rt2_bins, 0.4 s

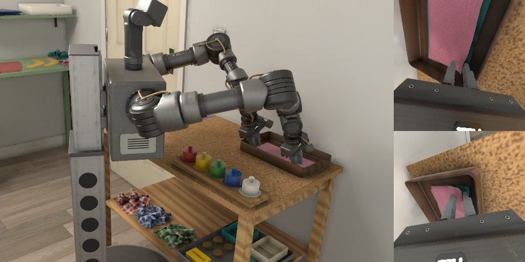R 657 -152 32, 38 19 -90, -81 -41 -43, 18. L 564 33 33, 38 19 -91, -81 -41 -42, 18. Base. Camera -116 -1384 687, 26 89 -36, 96 -26 6

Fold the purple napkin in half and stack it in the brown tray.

0 119 123 150 128 128 128 214 118 123 150 128 128 128 213 128 128 128
